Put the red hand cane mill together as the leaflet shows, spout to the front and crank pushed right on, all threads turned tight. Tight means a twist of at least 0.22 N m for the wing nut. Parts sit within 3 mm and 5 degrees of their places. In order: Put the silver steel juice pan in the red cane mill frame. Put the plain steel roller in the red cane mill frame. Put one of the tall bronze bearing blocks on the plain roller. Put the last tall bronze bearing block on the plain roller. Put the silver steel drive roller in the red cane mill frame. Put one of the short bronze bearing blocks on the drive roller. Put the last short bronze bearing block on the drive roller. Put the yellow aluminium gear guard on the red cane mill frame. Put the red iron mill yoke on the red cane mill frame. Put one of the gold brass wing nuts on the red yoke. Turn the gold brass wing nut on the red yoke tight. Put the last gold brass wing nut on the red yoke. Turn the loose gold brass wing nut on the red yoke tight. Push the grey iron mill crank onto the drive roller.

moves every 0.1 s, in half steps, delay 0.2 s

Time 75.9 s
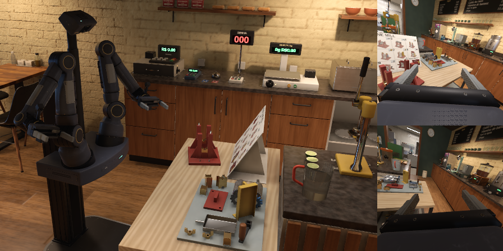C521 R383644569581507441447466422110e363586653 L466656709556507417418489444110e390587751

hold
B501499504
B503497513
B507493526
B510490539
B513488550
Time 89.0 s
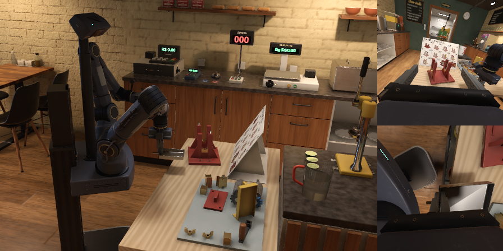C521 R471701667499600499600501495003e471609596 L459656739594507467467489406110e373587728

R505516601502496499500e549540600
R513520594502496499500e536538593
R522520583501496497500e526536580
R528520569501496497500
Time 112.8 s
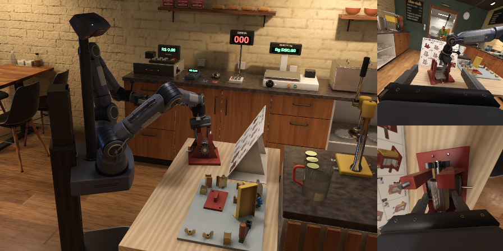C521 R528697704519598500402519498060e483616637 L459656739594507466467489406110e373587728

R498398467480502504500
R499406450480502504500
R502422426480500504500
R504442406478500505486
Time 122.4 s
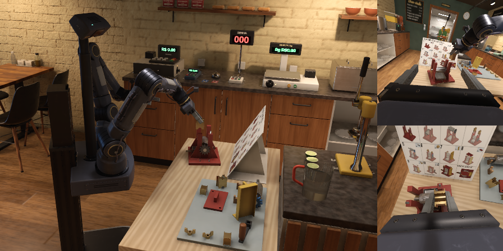C521 R524666690564577501502500400027e463597619 L459656739594507466467489406110e373587728

R536520501
R525520500
R510520499
R502518499
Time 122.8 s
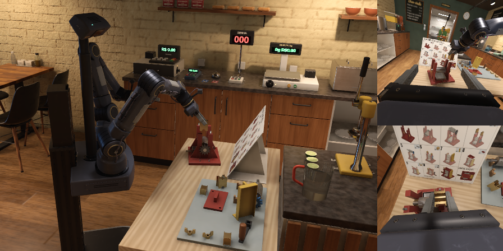C521 R530669691565576501502500400027e466599620 L460656739594507466467489406110e373587728

R496516499
R496512499
R497504499
hold
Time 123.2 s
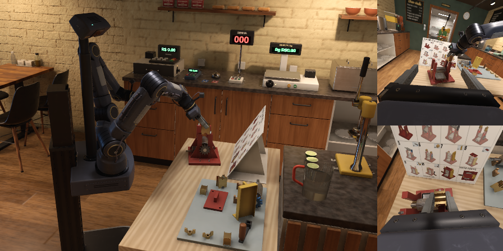C521 R531674691565576501502500400027e468600622 L459656739594507466467489406110e373587728

hold
R497520499
R497544499
R497558499e526520510
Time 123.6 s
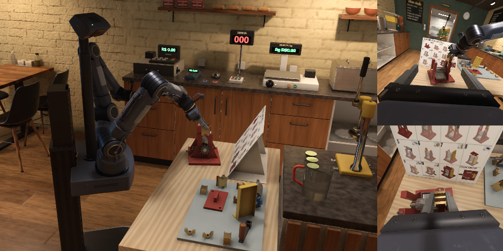C521 R531675691565576501502500400027e468601622 L459656739594507466467489406110e373587728

R497556499e526520510
R497550499
R497542499
R497532499
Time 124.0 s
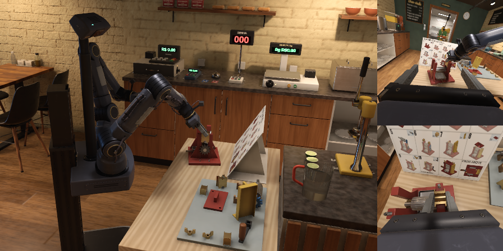C521 R531687691565576501502500400027e473604624 L460656739594507466467489406110e373587728

R497520499
R497508499
R497500499
hold
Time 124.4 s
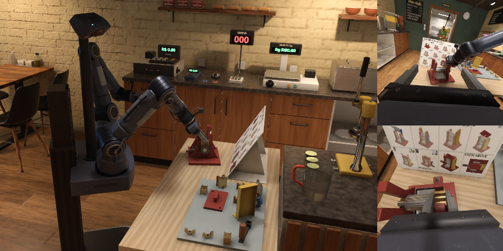C521 R531694691565576501502500400027e476607627 L459656739594507466467489406110e373587728

hold
R497500499500500500513
hold
R497498499
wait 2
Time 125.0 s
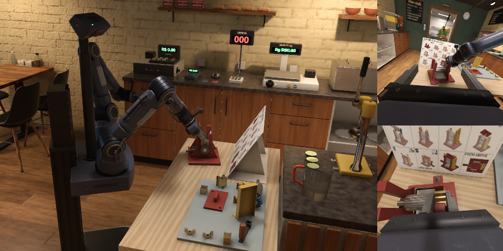C521 R531695691565576501502500400035e476607627 L459656739594507466467489406110e373587728

hold
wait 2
R482480497
R463458497
R453446498
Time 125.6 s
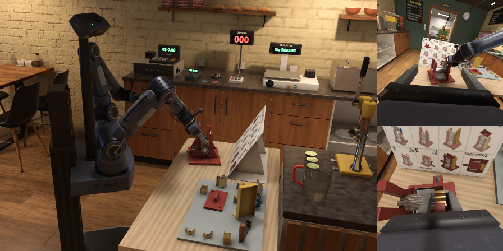C521 R531694691565576501502500400040e476607627 L459656739594507466467489406110e373587728

R457446497
R468444493500496500500
R484440482499494498500
R502448455501492496500
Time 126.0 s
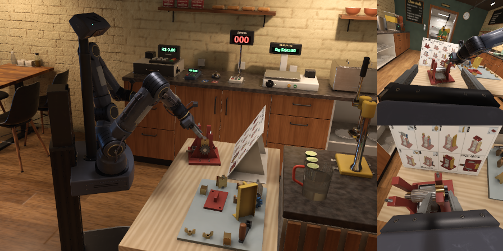C521 R523684690565576501502500400040e469601623 L459656739594507466467489406110e373587728

R517460427501488496500
R523480407501486496500
R525496395500486494506
R526512397500486494500
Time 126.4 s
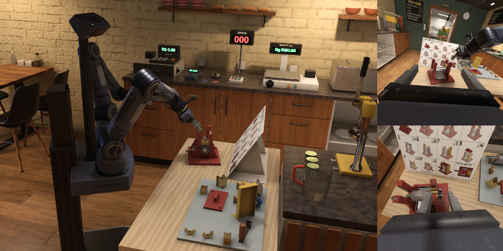C521 R523674682566574506509500400040e459596612 L459656739594507466467489406110e373587728

R528522397500484494500
R526528397503484495500
R525530400503486495500
R525534402502486493500
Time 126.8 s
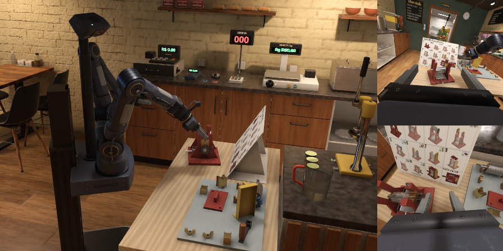C521 R529676659569571514520500402046e446593600 L459656739594507466467489406110e373587728

R527536405500486494500
R523536419501488496500e509514474
R518532438501490497500e514522460
R515530443501492497500e515530447
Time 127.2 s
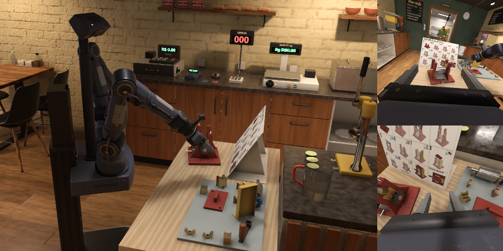C521 R535683638570568522530500405046e441593596 L459656739594507466467489406110e373587728

R515532443501492496500e514540433
R518538438503490495500
R519538441503490495500
R517538455501492496500
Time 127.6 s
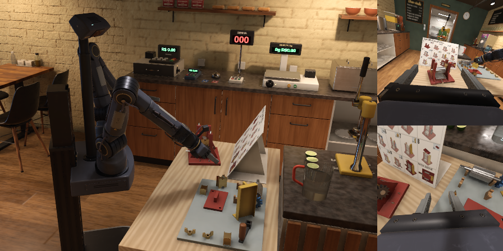C521 R538691625569567528537500407046e445600585 L459656739594507466467489406110e373587728

R511530475
R506514492499498498500
R499504498
hold
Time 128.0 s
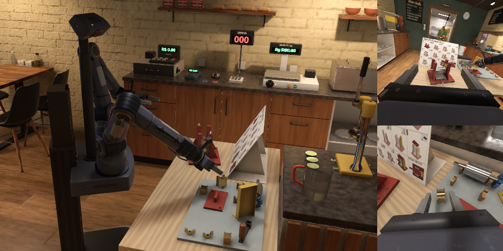C521 R542699616569564533543500410046e447610571 L459656739594507466467489406110e373587728

hold
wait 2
R499498504
hold
hold
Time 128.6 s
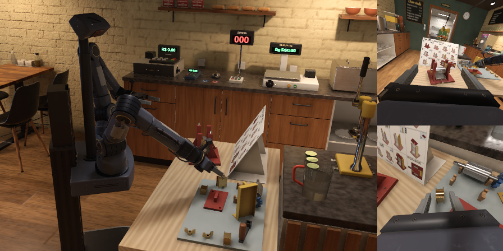C521 R542699616569564533543500410046e447611570 L459656739594507466467489406110e373587727

hold
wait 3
R508516506
R516534510500502500500
R518538511
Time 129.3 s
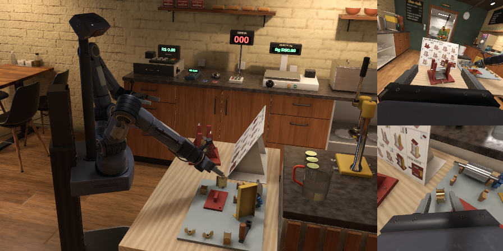C521 R542699616569564533543500410046e448611570 L459656739594507466467489406110e373587727

R518532509500502500500
R517528507
R515522508
R508510506
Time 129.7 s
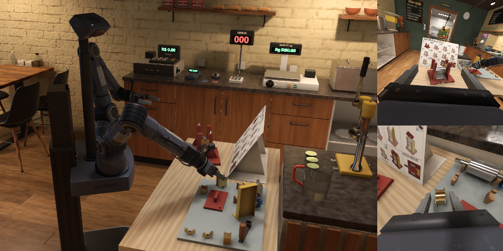C521 R546707618570564532542500409046e455619567 L459656739594507466467489406110e373587727

hold
hold
R498498501500500500460
R498498501500500500460
R498498501500500500460
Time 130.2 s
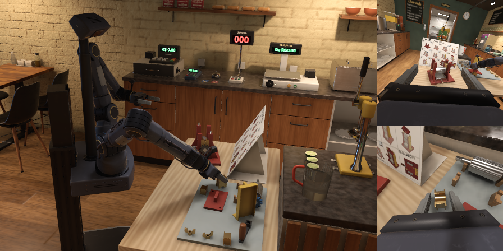C521 R549710619570564532542500409046e458623566 L459656739594507466467489406110e373587727

R498498501500500500460
R498498501500500500471
hold
hold
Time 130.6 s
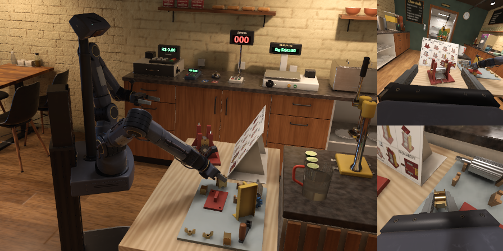C521 R549710619570564532542500409027e458623566 L459656739594507466467489406110e373587727

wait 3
R496480508500502500500
R494464521
R487454546500504500500
R480452567500508500500
R476446581499510498500
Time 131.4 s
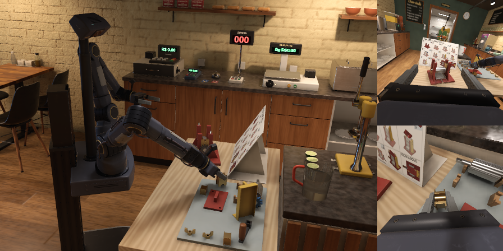C521 R548707621570565531541500409027e457619569 L460656739594507466467489406110e373587727

R475442586499510498500
R474438588502510499500
R475438586502510499500
R473436586500510500500
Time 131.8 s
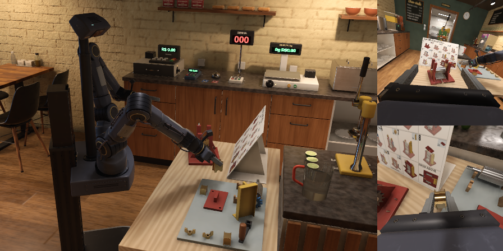C521 R544696637572564526535500406027e458610579 L460656739594507467467489406110e373587727

R472438584500510500500
R473438586499510498500
R475440588499510498500
R474442590502510499500e534502540
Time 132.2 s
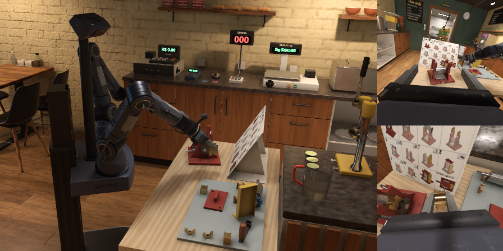C521 R539683655573565521527500404027e457603590 L459656739594507467467489406110e373587727

R475444588502510499500
R474448588500510500500
R474452590500510500500
R474456596501510497500
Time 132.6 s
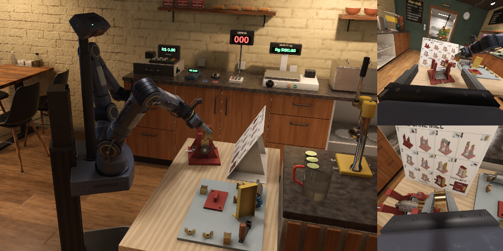C521 R533671674575564515519500402027e464602599 L459656739594507467467489406110e373587728

R475462598501510497500
R475474594500510500500
R477484591500508500500
R481496584501508497500e526526588
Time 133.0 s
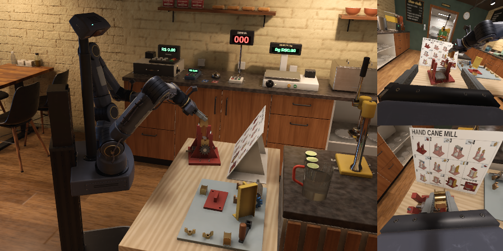C521 R528663695576564509511500401027e472604615 L459656739594507467467489406110e373587728

R485506572501508497500
R490514556500506500500
R492516542500504500500
R494514527
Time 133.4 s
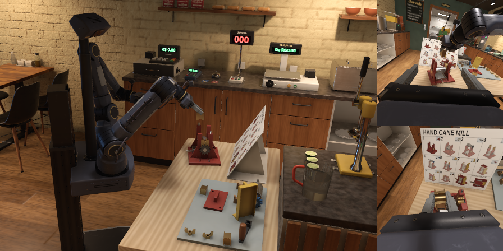C521 R524662713576564504505500400027e478609634 L459656739594507467467489406110e373587727

R495510518501502497500
R496504508
hold
hold
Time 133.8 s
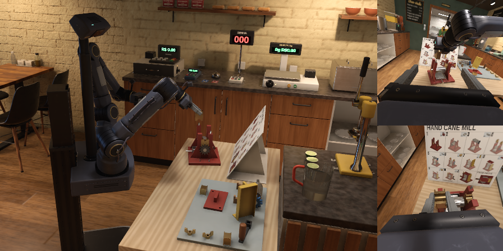C521 R524666720577564502502500400027e479612643 L459656739594507466467489406110e373587727

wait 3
R498496494
hold
hold
R497498499
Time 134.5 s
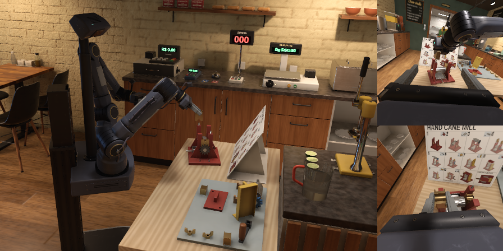C521 R523666720577564502502500400027e479612643 L459656739594507466467489406110e373587727

hold
R497496499500500500500
hold
hold
hold
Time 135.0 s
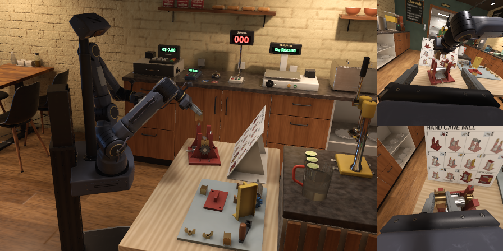C521 R523666720577564502502500400027e479612643 L459656739594507466467489406110e373587727

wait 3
R518506498
R537514499
R537520499
R523520499500500500500
R510518497
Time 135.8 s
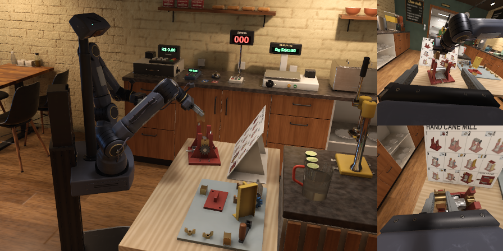C521 R528668720577564501502500400027e480614643 L459656739594507466467489406110e373587727

R501516497
R499514498
R499512498
R497506497
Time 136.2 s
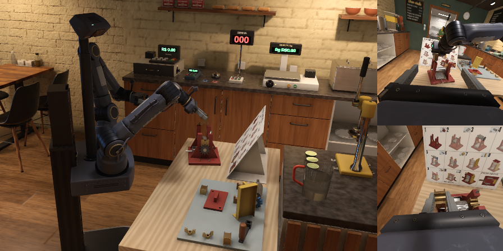C521 R531672720576565501502500400027e482616644 L459656739594507466467489406110e373587727

hold
hold
hold
R497520499
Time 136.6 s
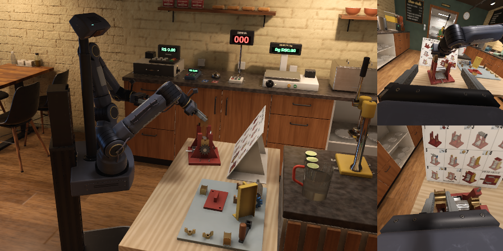C521 R531675720576564501502500400027e482617644 L459656739594507466467489406110e373587727

R499544498
R499556498
R497554499
R497552499
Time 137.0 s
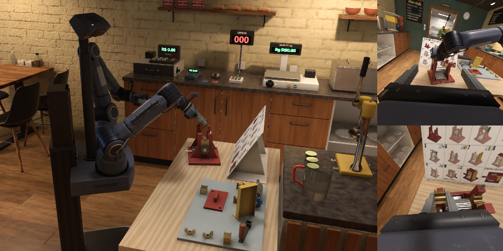C521 R531681720576565501502500400027e484618645 L459656739594507466467489406110e373587727

R497544499
R497530499
R497520497e509516503
R497510497
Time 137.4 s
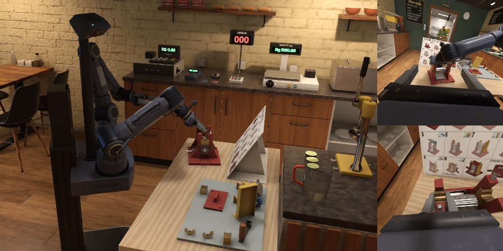C521 R531692721576564501502500400027e486623648 L459656739594507466467489406110e373587727

hold
hold
R499500498500500500513
hold
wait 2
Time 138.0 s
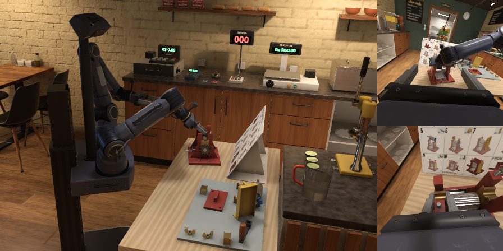C521 R531694720577564501502500400027e487625648 L459656739594507466467489406110e373588727

hold
hold
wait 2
R479480498
R459464496
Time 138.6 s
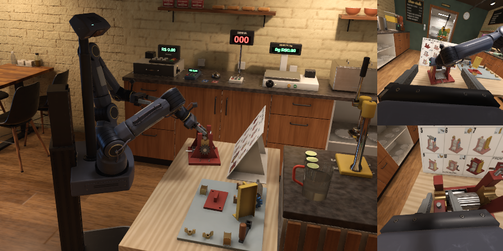C521 R531694720576564501502500400040e487625648 L459656739594507466467489406110e373588727

R447454498
R449454497
R463446495497496503500
R479436488492492507500
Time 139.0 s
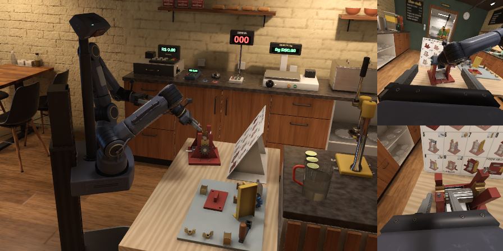C521 R523687720577564502502500400040e484621647 L459656739594507466467489406110e373588727

R501430464486486509500
R520432439485482511500
R534446416483480512500
R539466406481480512520e490480404
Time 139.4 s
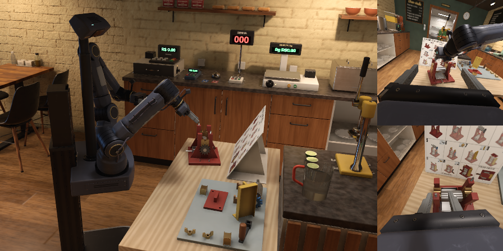C521 R520674715573568503510493401040e480613641 L459656739594507466467489406110e373588727

R542484401480480510500e489488407
R543494398480480510500e484492411
R541502397480480510500
R541508397480480509500
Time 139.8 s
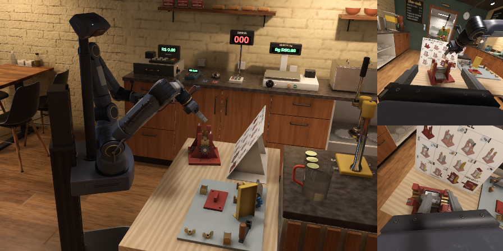C521 R529668695566575503526481405042e478608620 L459656739594507466467489406110e373587728

R543514396479480507500
R541518399479480507500
R543518398477480507500
R543522398477480505500e487510452
